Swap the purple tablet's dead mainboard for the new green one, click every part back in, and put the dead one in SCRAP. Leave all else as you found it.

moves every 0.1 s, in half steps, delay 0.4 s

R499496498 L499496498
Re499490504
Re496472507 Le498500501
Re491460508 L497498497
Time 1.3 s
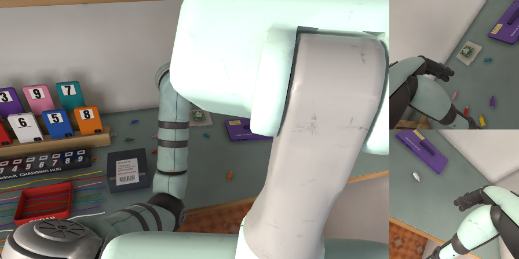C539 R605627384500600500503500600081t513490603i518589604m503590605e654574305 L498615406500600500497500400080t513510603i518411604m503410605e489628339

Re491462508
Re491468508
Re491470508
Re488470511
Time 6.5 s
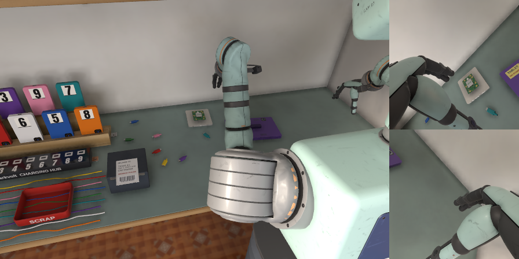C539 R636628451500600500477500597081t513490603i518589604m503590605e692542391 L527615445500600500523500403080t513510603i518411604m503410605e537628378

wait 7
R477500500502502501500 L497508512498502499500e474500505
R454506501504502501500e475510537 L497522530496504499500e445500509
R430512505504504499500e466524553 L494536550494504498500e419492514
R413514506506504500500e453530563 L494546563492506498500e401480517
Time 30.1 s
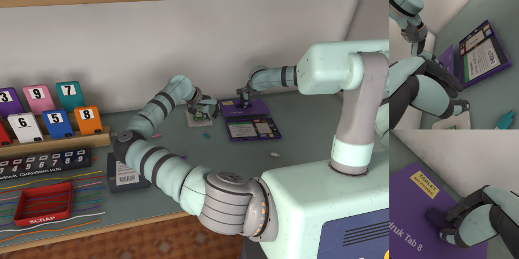C539 R559661497500600500487500599011t513528604i519550605m504551605e623596434 L522650459515598508413517455014t513474605i518447606m504448605e464619381

hold
hold
hold
R503496497t502510497i499493498m500497499
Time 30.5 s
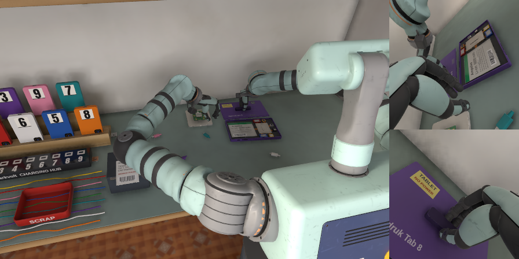C539 R559664497500600500487500599011t513527604i519550605m504551605e623597435 L522650459515598508413517455014t513474605i518447606m504448605e464619381

Rt500499500i500499500m500499500
R503494497i500501500m500501500
R502490499t500499500i500502500m500502500
R502484499t500499500i500502500m500503500
R503476497t500498500i500503500m500503500
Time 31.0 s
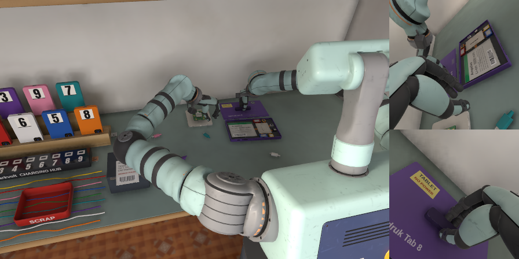C539 R559664497500600501487499599012t513526604i518551606m504552605e623597435 L522650459515598508413517455014t513474605i518447606m504448605e464619381

R503472497t500493500i500507500m500507500
R503472497t500494500
R501482496i499505500
hold
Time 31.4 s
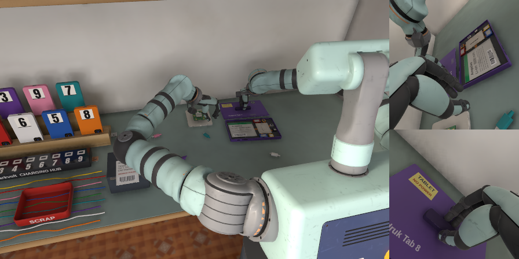C539 R559662497500600500487499599017t513524604i519553606m504554605e623596434 L522650459515598508413517455014t513474605i518447606m504448605e464619381

hold
hold
hold
Rt500496501i500505501m500497498
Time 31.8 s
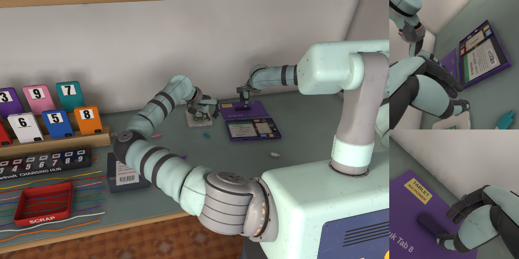C539 R559658497500600500487500599029t513519604i518560606m504560605e624594434 L522650459515598508413517455014t513474605i518447606m504448605e464619381

Rt500488502i499514502m500486489
R502496499t500478501i497523500m501478474
Rt500476498i495523497m501480467
Rt500482497m501490472
hold
Rm501499493
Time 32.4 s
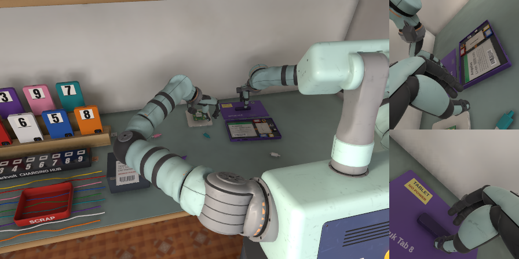C539 R559658497500600500487500599040t513507606i517574608m504546593e624594434 L522650459515598508413517455014t513474605i518447606m504448605e464619381

Rm500500496
hold
Rm500501498 Lt500504501i500495501m500502498
Lt500515502i499483502m500511488
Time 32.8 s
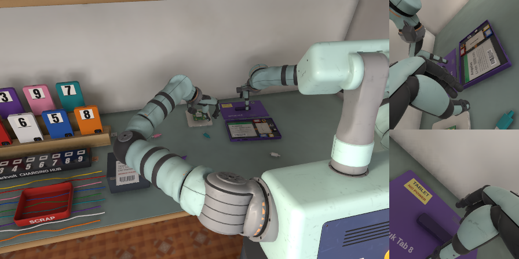C539 R559658497500600500487500599060t513490603i513588604m505536565e624594434 L522650459515598508413517455014t513474605i518447606m504448605e464619381

Lt500527500i497472500m501517471
Lt500531498i496470497m501510466
Lt500524497i496480496m501504471
hold
hold
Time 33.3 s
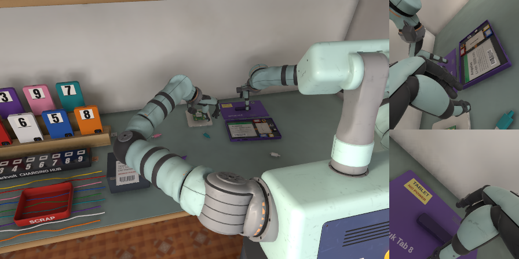C539 R559658497500600500487500599061t512490603i513589604m505537562e624594434 L522650459515598508413517455023t513482606i517436608m504456598e464619381

Lm500500498
Lm500500499
hold
hold
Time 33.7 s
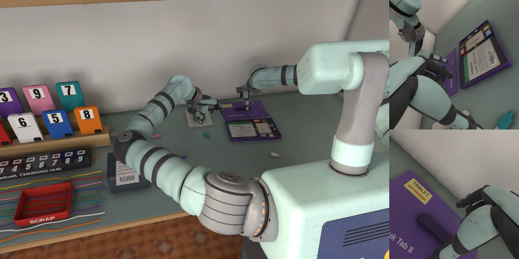C539 R559658497500600500487500599061t512490603i513589604m505537562e624594434 L522650459515598508413517455059t513509604i513412604m505463564e464619381

hold
R509496484t500504501i500496501e502492501 L513500498499502502500t500492501i500509500
R517498470t500508500i500491499 L528502498499506504500t500489497i500515492
R530498453t500511496i500489495 L544506498498512506500t500486492i500516488
R540500434498502499500t500513490i500487488 L561510499498516508500t500488487i500511488
R547500418t500512487i500489488 L577512499497520510500t500489489i501510494
R553500411t501511490i501490492 L588516498497524512500t500489493i501510498
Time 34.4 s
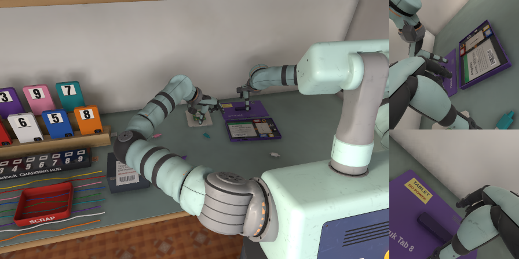C539 R560658495500600501487499599057t513492604i513586605m505537562e626592434 L524651459515599507412517456053t513506604i513417604m505463563e466619383

R553500411t501511495i501490497e551470488 L594516500496524513500t501490497i501511499e570496553
R547502418t500506499i500499499e541476489 L592518499499524512500t501490499i501512500e575496551
R535504437t500504499i501496499m500500499e525488493 L582520498499522510500t501490500i501508500
R522506459t500500499i500497500m500499500 L565522498498518508500
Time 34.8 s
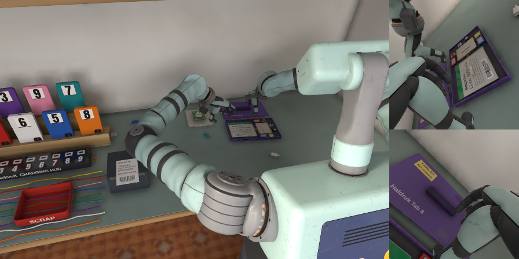C539 R569659481500600501488499599033t513508594i513569593m505537562e639584433 L537654460509599503406510468029t513490592i513434592m505463563e476620392

R510504478t500502499m500499500 L536526498499510504500t501495500i501503500
L513528498t500498500i500501500
Rt499500500i500498500 L501518496t500499498i501508497m500500499
Rt500504499i501494498m500501498 Lt500502500i500501500m500499500
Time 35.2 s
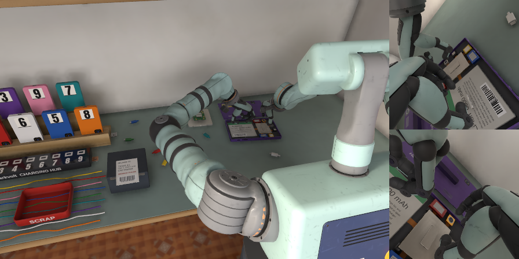C539 R578660465500600500488500599021t513516591i514562591m505537562e646580431 L557660460500600500401500486009t514477591i515447592m505464563e490619401

Rt501501500i500500499m500501500 Lt500498500m500499500
Rt501501500i500502500 Lt501490496i501507496m500500499
R501498498 Lt500499500i500499500m500501500
Lt500498499i500502499
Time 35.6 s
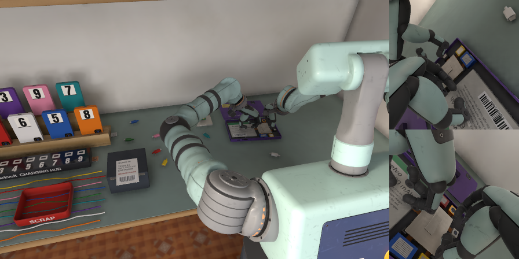C539 R578661464500600500488500599019t513517590i514560592m505536562e646580431 L559664460500600500401500487005t514475590i515451591m505464562e492622402

Lt500502502i499495502m500500501
R499498498 L499496498
Lt500501501
Li500499501
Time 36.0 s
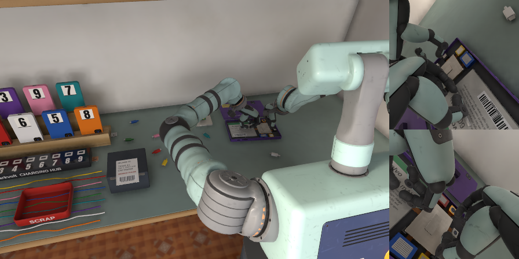C539 R578661464500600500488500599018t514518590i514560591m505537562e646580431 L559664460500600500401500487000t515471589i516453590m505464562e492622402

hold
hold
R491504495 L499506496499502502500
R481512493500502500500 L499514496500506500500
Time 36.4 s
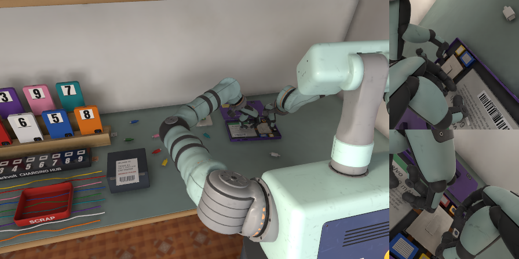C539 R578661464500600500488500599018t514518590i514560591m505537562e646580431 L559664460500600500401500487003t515472590i515449592m505464563e492622402

R481518493 L499516496500504500500
R487520494500502500500 L499514498
R493514496 L501516498
R499508498 L499520498
L499522498
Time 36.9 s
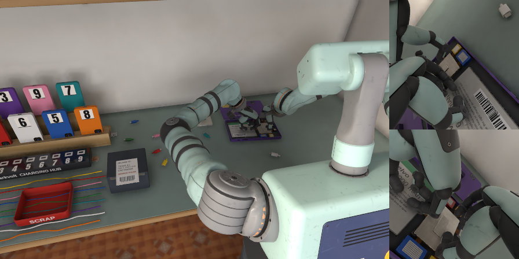C539 R575664463500600500489500599018t514518590i514560591m505537562e643582432 L559667460500600500401500490003t515472590i515449591m505464563e492623401

Lt500498500i500501501m500500499
Lt501493498i501505499m500500498
Lt502488496i502510497m500500497
Lt502485494i502512495
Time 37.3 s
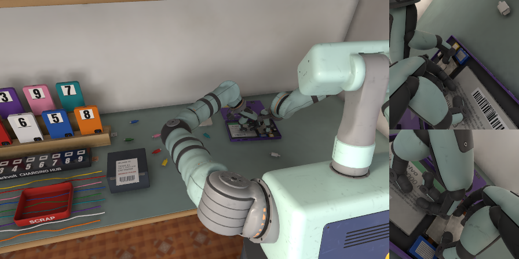C539 R575666463500600500489500599018t514518590i514560591m505537562e641584432 L559667460500600500401500489003t514473589i515450590m505464563e493624401

Lt501490496i501509497m500500497
Rt500505501i500496501 Lt500496500i499504501
Lt500500501i499502502m500500497
Ri500495500 Lt500502502i499500503
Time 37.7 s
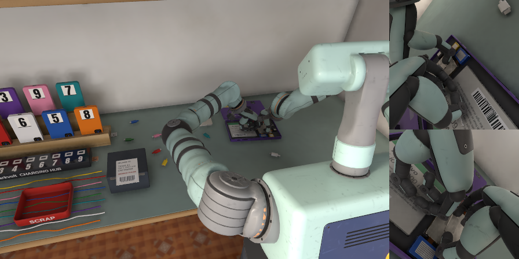C539 R575666463500600500489500599018t514518590i514560591m505537562e641584432 L560668460500600500401500489000t516465586i517455587m505463560e493625402

Rt500500499i500499499 Lt500503502i499498503m500500497
Rt500502498i501495498m500500499 Lt500504503
Rt501506497i502492497m500500497 Lt500504503i499496504m500499498
Rt501508497i502490496 Lt500505503m500499500
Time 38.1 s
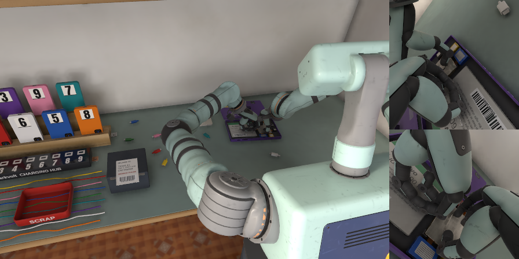C539 R575666463500600500489500599014t514521591i514559592m505537562e641584432 L559668460500600500401500490000t515465586i516455587m505463556e493625402

Rm500500497 Li499495504m500500502
Rt500509497i501489496m500500497 Lm500501503
Lt500505504m500501503
Rm500500497 Lm500500503
Rt501509497 Lt499506504
